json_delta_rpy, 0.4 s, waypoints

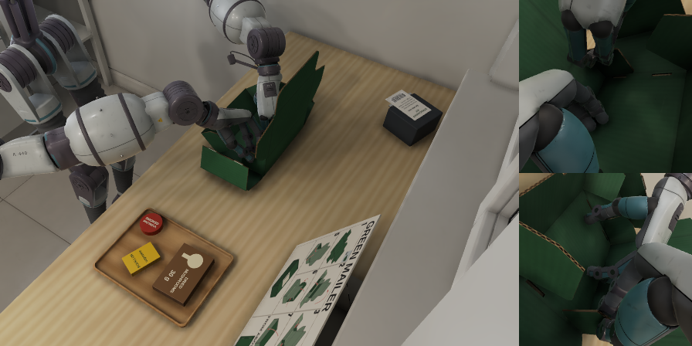R 646 -38 67, 57 -16 -81, 27 96 -1, 0, tips 19 48 152, 29 64 155, 6 67 153. L 636 98 22, 3 1 -100, -56 83 -1, 83, tips 21 -5 153, 30 -108 154, 6 -108 154. Base. Camera 945 -738 928, -23 59 -78, 92 39 2

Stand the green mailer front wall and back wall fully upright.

{"right": {"position": {"x": -0.1, "y": -0.6, "z": -26.3}, "rotation": {"roll": -0.6, "pitch": 0.4, "yaw": -0.5}, "thumb": {"thumb_x": 6.1, "thumb_y": 28.0, "thumb_z": -12.0}, "index": {"index_x": -0.4, "index_y": -21.0, "index_z": -9.5}, "middle": {"middle_x": 0.9, "middle_y": -8.2, "middle_z": -3.9}}, "left": {"position": {"x": -2.6, "y": 2.9, "z": -25.0}, "rotation": {"roll": 0.1, "pitch": 0.1, "yaw": -0.1}, "grip": 0.67, "thumb": {"thumb_x": 1.1, "thumb_y": -3.6, "thumb_z": 0.0}, "index": {"index_x": 0.4, "index_y": -0.1, "index_z": 0.5}, "middle": {"middle_x": -0.1, "middle_y": 0.8, "middle_z": 0.8}}}
